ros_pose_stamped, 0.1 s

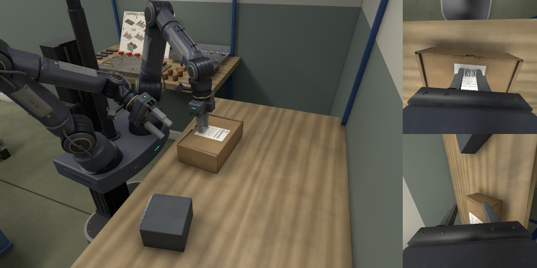R 355 -93 1000, 84 1 -54, -54 -1 -84, 60. L 412 67 933, 0 0 -100, 1 100 0, 30. Base. Camera 809 -653 1471, -40 72 -57, 88 47 -3
right_pose: {position: {x: 0.3555, y: -0.0926, z: 1.0002}, orientation: {x: -0.623, y: 0.617, z: -0.338, w: 0.341}}
right_gripper: {position: 0.0598}
left_pose: {position: {x: 0.4116, y: 0.0669, z: 0.9326}, orientation: {x: 0.004, y: 1.000, z: -0.001, w: 0.002}}
left_gripper: {position: 0.0302}
base: {forward: 0.0000, left: 0.0000, turn_left: 0.000}

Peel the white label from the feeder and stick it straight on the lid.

right_pose: {position: {x: 0.3569, y: -0.0926, z: 0.9997}, orientation: {x: -0.622, y: 0.618, z: -0.339, w: 0.340}}
left_pose: {position: {x: 0.4110, y: 0.0673, z: 0.9275}, orientation: {x: 0.003, y: 1.000, z: -0.002, w: 0.001}}
